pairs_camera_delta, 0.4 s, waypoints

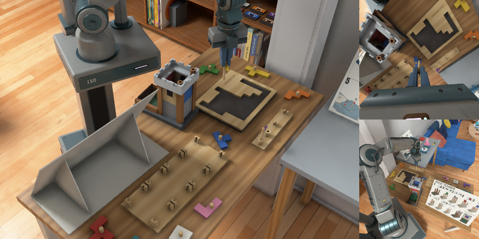R 145 -184 1318, 0 73 68, 96 -19 20, 7. Base. Camera 1079, 1 -71 -71

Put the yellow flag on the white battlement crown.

position x=-59 y=-32 z=+13 rotation rx=-0.2 ry=+20.9 rz=+21.2 grip=-7 | base forward=+0 left=+0 turn_left=+0.0
